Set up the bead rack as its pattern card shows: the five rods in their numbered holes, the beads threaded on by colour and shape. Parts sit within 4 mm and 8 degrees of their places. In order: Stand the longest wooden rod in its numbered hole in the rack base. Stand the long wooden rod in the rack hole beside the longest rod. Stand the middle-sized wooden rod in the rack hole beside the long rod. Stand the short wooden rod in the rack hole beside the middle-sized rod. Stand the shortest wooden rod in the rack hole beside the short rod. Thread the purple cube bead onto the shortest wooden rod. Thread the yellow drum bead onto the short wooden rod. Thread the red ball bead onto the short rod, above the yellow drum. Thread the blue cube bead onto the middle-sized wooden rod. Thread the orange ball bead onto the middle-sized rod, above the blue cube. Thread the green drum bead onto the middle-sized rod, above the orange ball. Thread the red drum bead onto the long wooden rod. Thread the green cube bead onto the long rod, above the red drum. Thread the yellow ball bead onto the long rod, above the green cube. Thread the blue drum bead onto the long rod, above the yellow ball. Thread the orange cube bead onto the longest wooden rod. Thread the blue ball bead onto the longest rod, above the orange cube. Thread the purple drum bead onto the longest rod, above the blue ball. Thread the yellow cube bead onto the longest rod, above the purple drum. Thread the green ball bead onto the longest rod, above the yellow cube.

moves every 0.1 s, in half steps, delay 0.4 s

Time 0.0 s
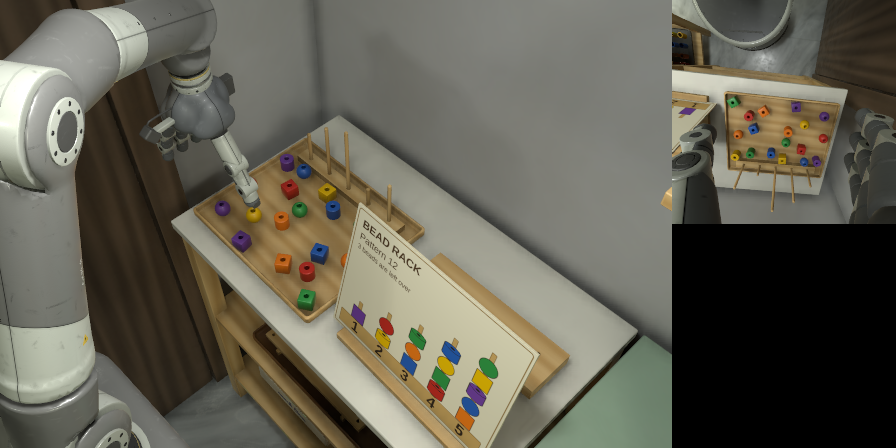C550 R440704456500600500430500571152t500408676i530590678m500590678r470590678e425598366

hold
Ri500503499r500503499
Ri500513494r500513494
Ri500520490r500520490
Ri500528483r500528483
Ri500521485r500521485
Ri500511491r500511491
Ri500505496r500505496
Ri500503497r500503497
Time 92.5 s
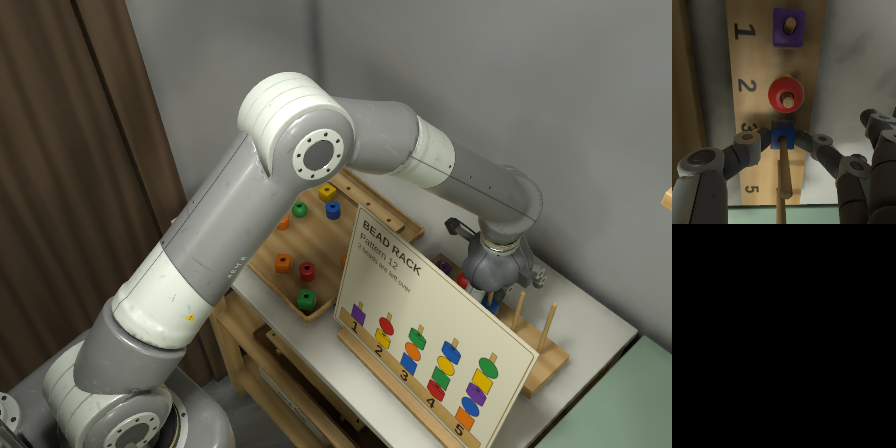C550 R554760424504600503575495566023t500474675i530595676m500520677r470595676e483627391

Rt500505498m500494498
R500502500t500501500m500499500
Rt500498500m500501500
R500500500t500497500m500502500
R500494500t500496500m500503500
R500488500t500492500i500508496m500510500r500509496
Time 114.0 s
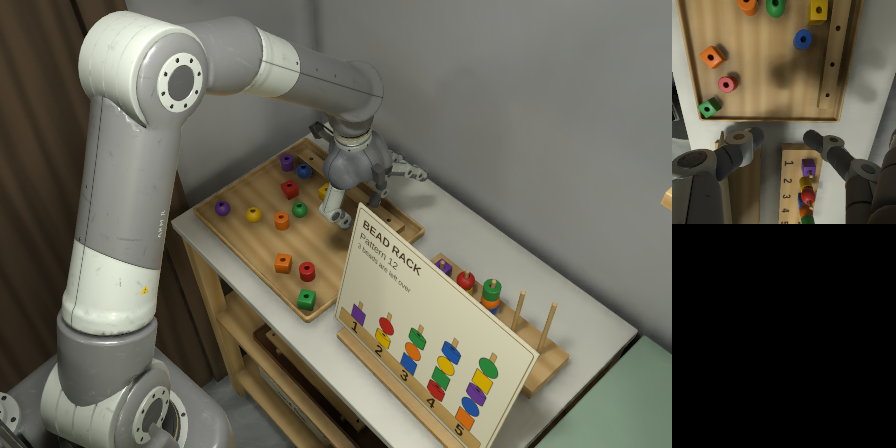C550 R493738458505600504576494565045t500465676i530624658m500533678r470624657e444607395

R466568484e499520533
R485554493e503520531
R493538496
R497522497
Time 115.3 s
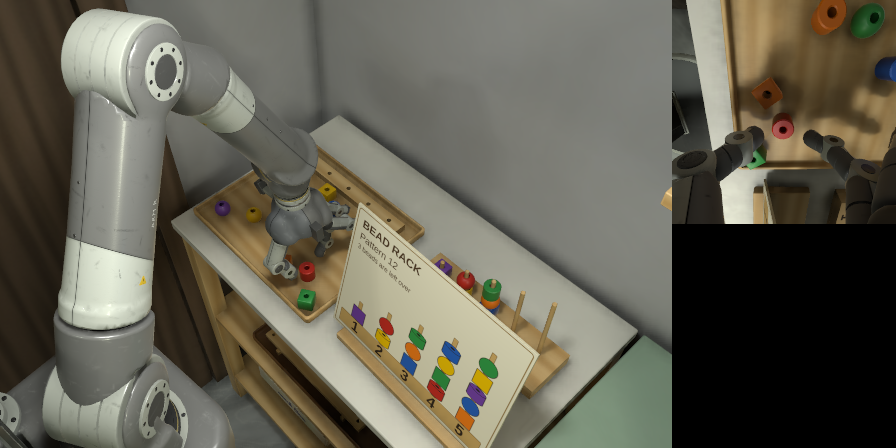C550 R473761450504600503576495565045t500464676i530624658m500533678r470624657e440611401

R501512498t500504500m500495500
R500506500t500504500m500495500
Rt500504500m500495500
Rt500504500m500495500
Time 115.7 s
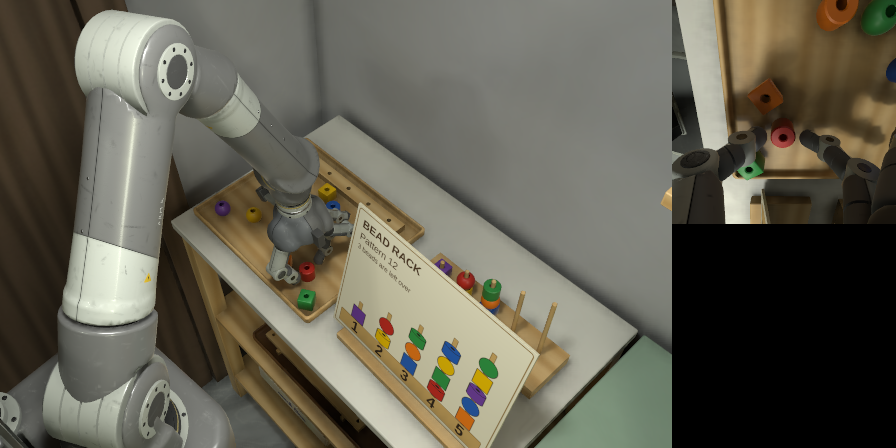C550 R473767451504600503575495566035t500469675i530624658m500527678r470624657e442614405

R500498500t500504500m500495500
R500492500t500501500i500501499m500496499r500500501
R500480500t500505498i500498502m500491496r500497503
R500468500t500508497i500494505m500486494r500493506
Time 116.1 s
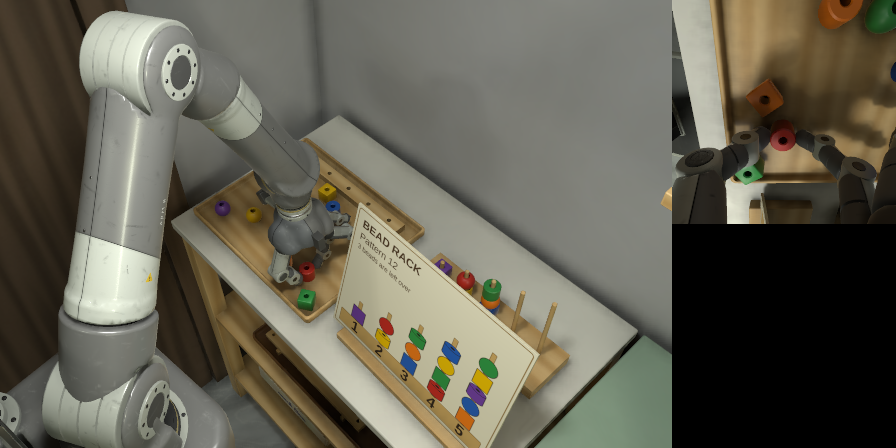C550 R473768451504600503575495566026t500473676i530624658m500522678r470624657e442614405

R506448502t500509497i500491507r500493506
R512432505t500510497i500491507m500486495r500492506
R530420514i500492506r500492506
R550416524i500492505r500492506
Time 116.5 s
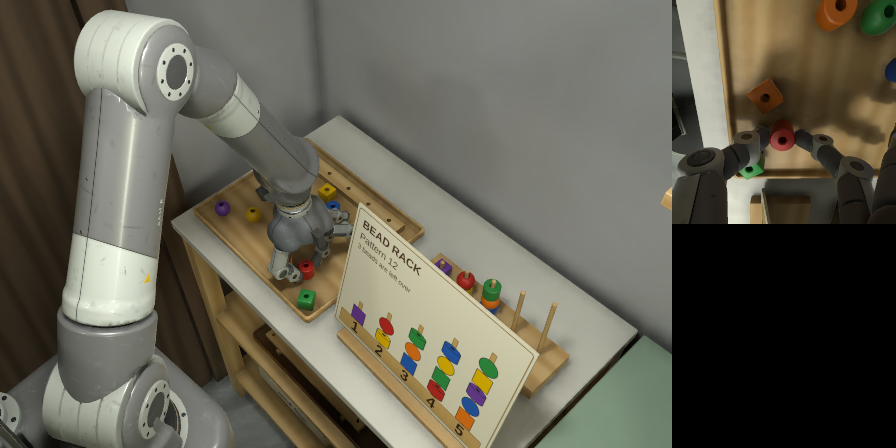C550 R473764451504600504575495566024t500473675i530621660m500520677r470622659e441612403

R571424534i500493505r500492505
R587436536i500494504r500492505
R600450537i500495503r500492505
R609462532i500499500r500492505
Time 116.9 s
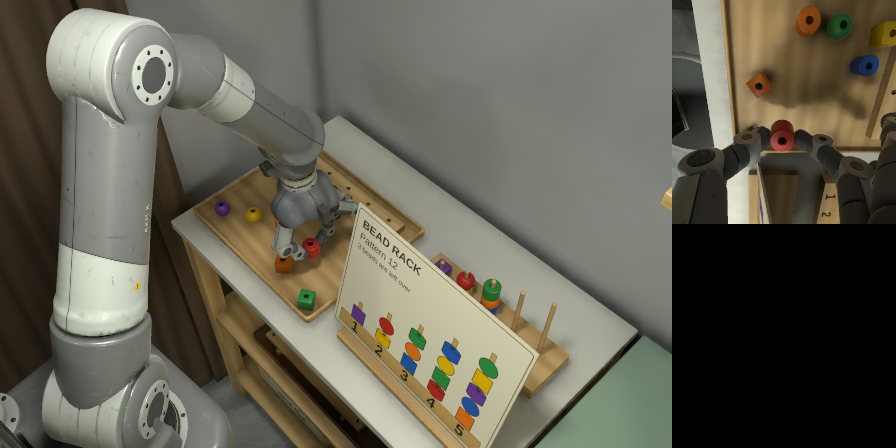C550 R480747454504600504575494566023t500474675i530610669m500520677r470612667e439606394

R614474523i500499500r500493504
R615480513i500498501r500496502
R615486500i500495502
R617490486r500498500
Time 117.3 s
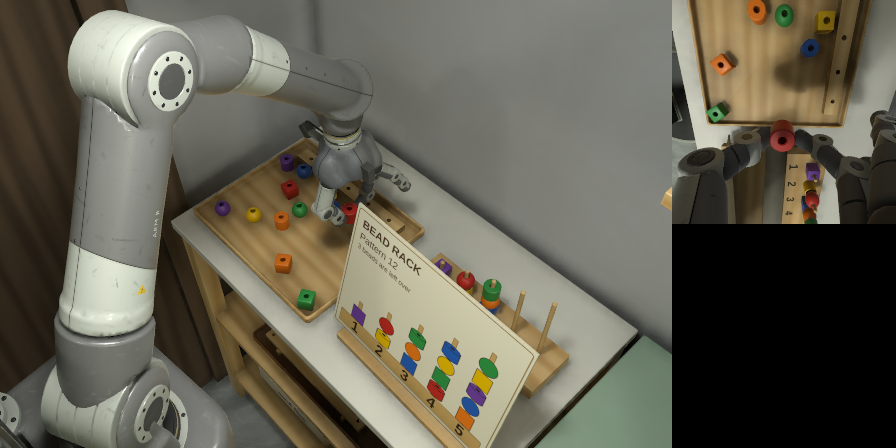C550 R501735461504600503575495566023t500474675i530604673m500520677r470603673e447609397

R612492466i500496502m500487496
R606492451i500495502r500497501
R597492435
R587492421
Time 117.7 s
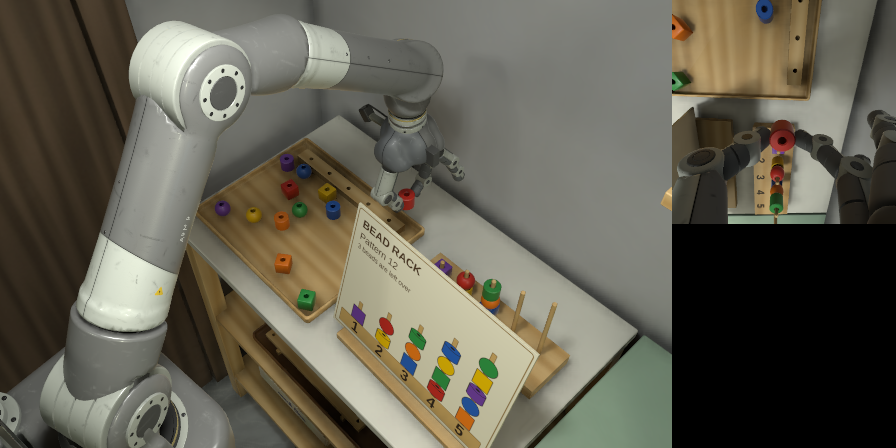C550 R527731462503600503575496566023t500474675i530600674m500520677r470598675e460617400

R574492408
R567490402
R556490396
R548492396
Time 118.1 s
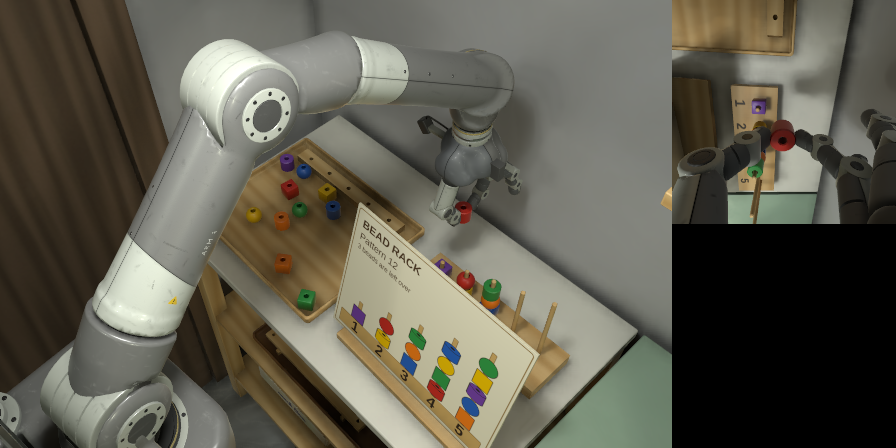C550 R548730448503600503575495566023t500474675i530595676m500521678r470595676e471620396

R537492406
R527494421
R518496442
R511498459
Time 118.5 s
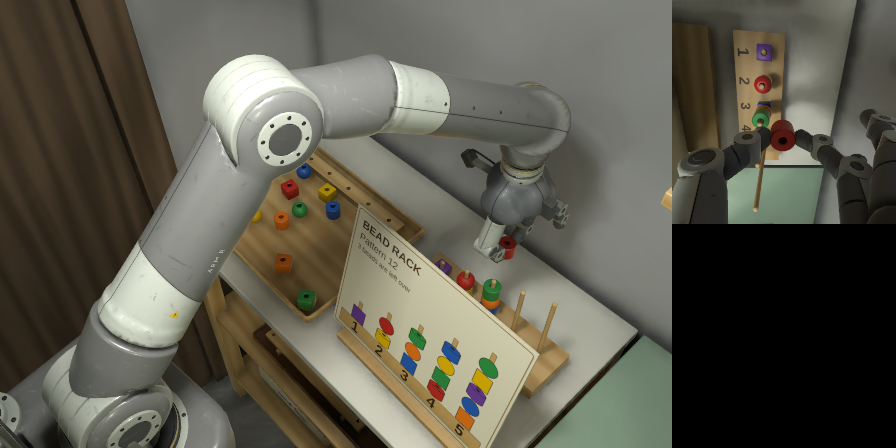C550 R561728425504600504575495566023t500474675i530595676m500521678r470595676e476618386

R506498477
R503498487
hold
hold
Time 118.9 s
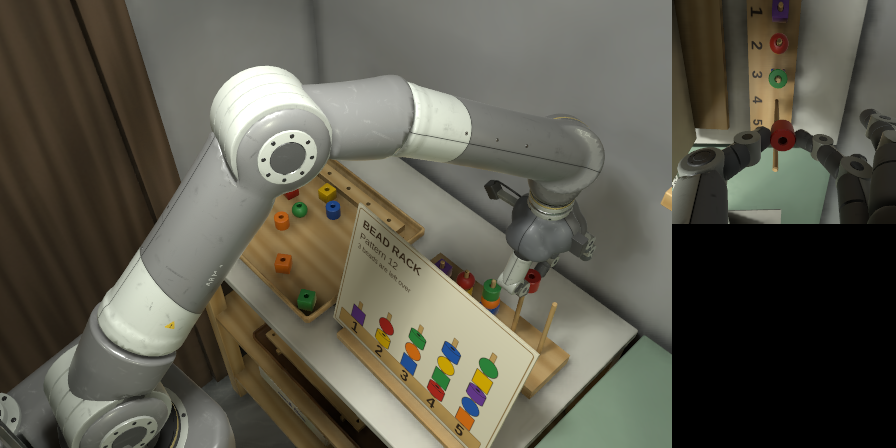C550 R566727412504600504575495566023t500474675i530595676m500521678r470595676e478617381

hold
hold
hold
hold
hold
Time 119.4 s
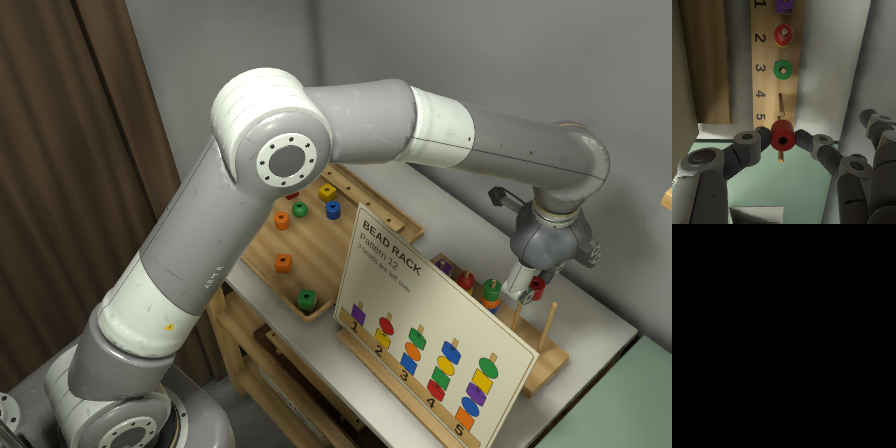C550 R566727410504600503575495566023t500474675i530595676m500521678r470595676e478617380

R494504510e495500512
R486508520
R486512517
R492512506
R496510502
R499510502
R499512502
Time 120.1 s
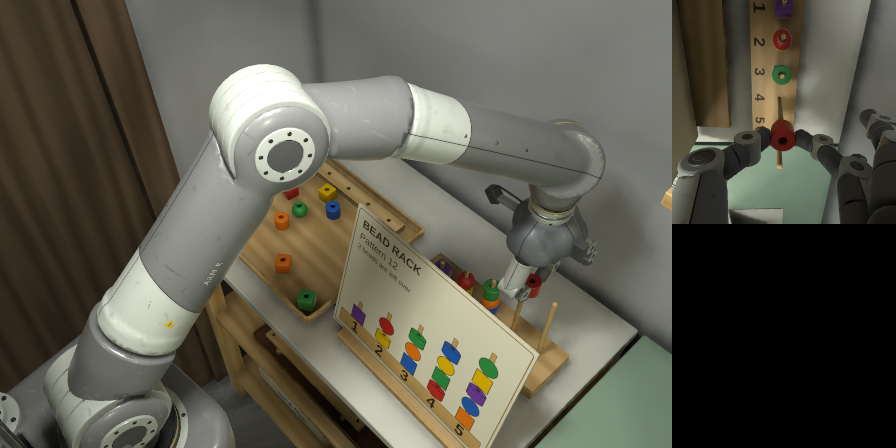C550 R564728413504600503575495566023t500474675i530595676m500521678r470595676e477617382

R500516500
R500528500
R500542500
R500564500
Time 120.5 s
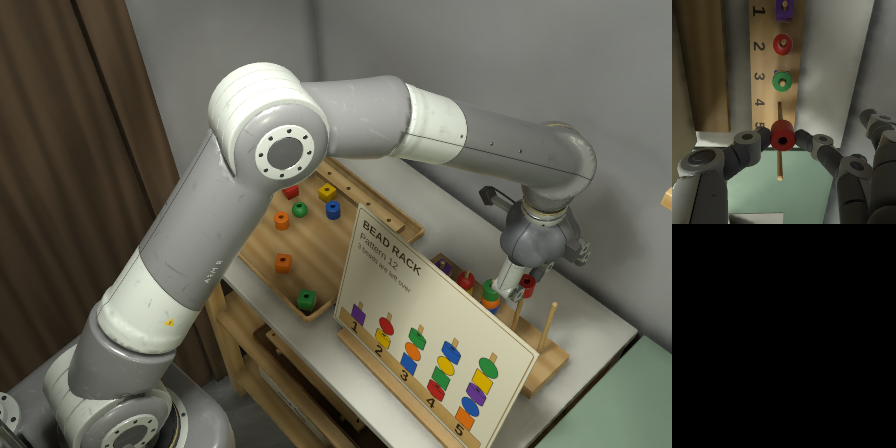C550 R564731413504600503575495566023t500474675i530595676m500521678r470595676e477617383

R500580500
R498588499
R498584499
R500564500
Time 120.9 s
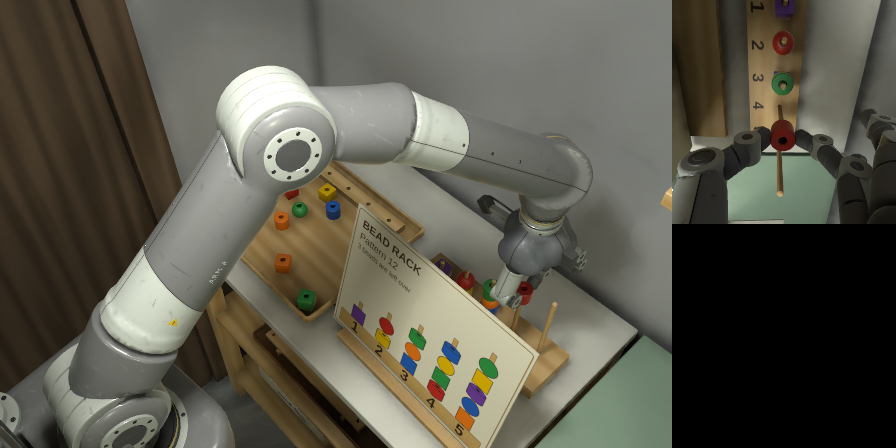C550 R564738413504600503575495566023t500474675i530595676m500521678r470595676e481621384

R500542500
R500522500
R498510499
R500502500
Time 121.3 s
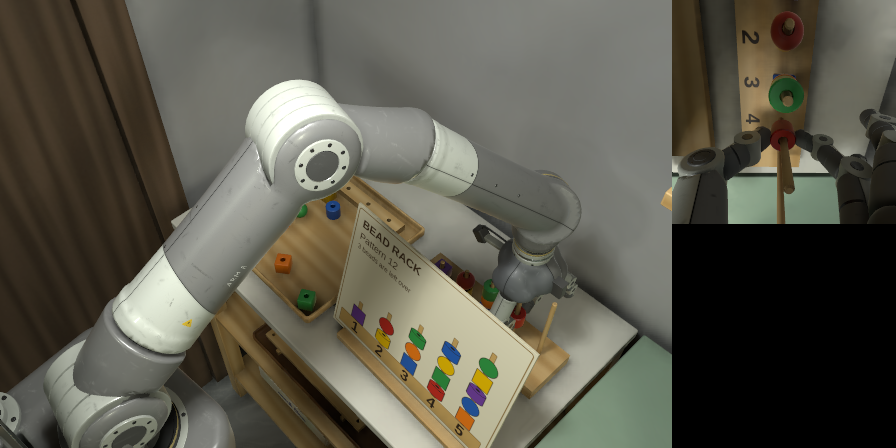C550 R563757413503600503575495566023t500474675i530595676m500521678r470595676e487628387

R500500500
hold
hold
R500500500t500507498m500489497
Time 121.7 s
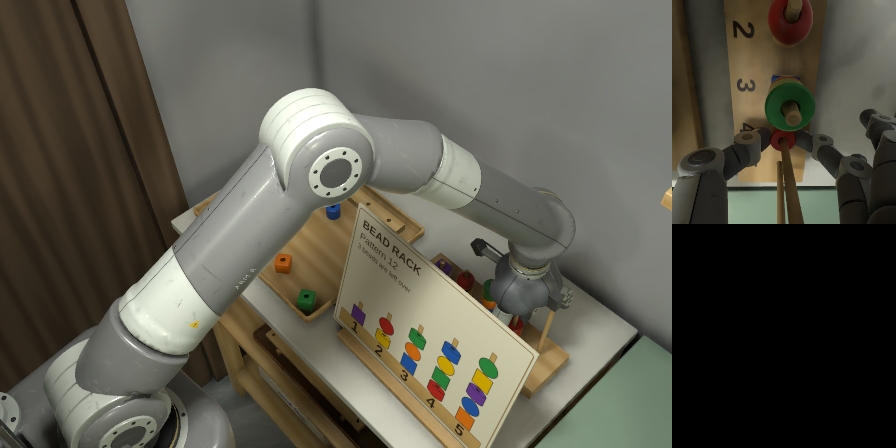C550 R564761413504600503575495566023t500474675i530595676m500521678r470595676e488630388

R500502500t500502499m500496499
Rt500499500m500501500
R500500500t500498500m500502500
R500496500t500497500m500503500
R500488500t500496500m500504500
